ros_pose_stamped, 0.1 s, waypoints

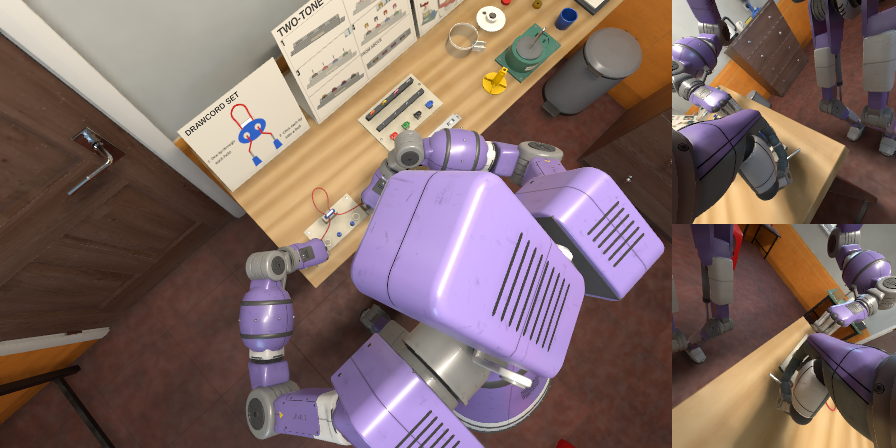R 351 -110 20, 16 3 -99, -25 97 -1, 0, tips 16 39 107, 19 52 108, 6 45 64, -10 42 57. L 350 118 20, 13 -3 -99, 41 91 2, 0, tips 17 -39 107, 19 -51 108, 7 -45 64, -10 -43 57. Base. Camera 229 145 1038, 14 -13 -98, -68 -73 0
right_pose: {position: {x: 0.3514, y: -0.1102, z: 0.0196}, orientation: {x: -0.124, y: 0.989, z: 0.007, w: 0.084}}
right_gripper: {position: 0.0000}
right_thumb: {thumb_x: 0.0164, thumb_y: 0.0387, thumb_z: 0.1067}
right_index: {index_x: 0.0191, index_y: 0.0518, index_z: 0.1083}
right_middle: {middle_x: 0.0064, middle_y: 0.0449, middle_z: 0.0636}
right_ring: {ring_x: -0.0098, ring_y: 0.0422, ring_z: 0.0567}
left_pose: {position: {x: 0.3500, y: 0.1175, z: 0.0201}, orientation: {x: 0.209, y: 0.976, z: -0.004, w: 0.065}}
left_gripper: {position: 0.0000}
left_thumb: {thumb_x: 0.0171, thumb_y: -0.0393, thumb_z: 0.1066}
left_index: {index_x: 0.0192, index_y: -0.0506, index_z: 0.1078}
left_middle: {middle_x: 0.0066, middle_y: -0.0447, middle_z: 0.0638}
left_ring: {ring_x: -0.0099, ring_y: -0.0429, ring_z: 0.0566}
base: {forward: 0.0000, left: 0.0000, turn_left: 0.000}

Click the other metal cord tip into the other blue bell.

right_pose: {position: {x: 0.3514, y: -0.1102, z: 0.0256}, orientation: {x: -0.096, y: 0.988, z: 0.010, w: 0.119}}
right_thumb: {thumb_x: 0.0199, thumb_y: 0.0547, thumb_z: 0.0962}
right_index: {index_x: 0.0226, index_y: 0.0362, index_z: 0.0968}
right_middle: {middle_x: 0.0065, middle_y: 0.0448, middle_z: 0.0627}
right_ring: {ring_x: -0.0098, ring_y: 0.0425, ring_z: 0.0564}
left_pose: {position: {x: 0.3500, y: 0.1175, z: 0.0261}, orientation: {x: 0.155, y: 0.983, z: -0.009, w: 0.093}}
left_thumb: {thumb_x: 0.0191, thumb_y: -0.0513, thumb_z: 0.0996}
left_index: {index_x: 0.0217, index_y: -0.0396, index_z: 0.1008}
left_middle: {middle_x: 0.0066, middle_y: -0.0452, middle_z: 0.0623}
left_ring: {ring_x: -0.0099, ring_y: -0.0433, ring_z: 0.0562}
base: {forward: 0.0003, left: 0.0001, turn_left: 0.000}
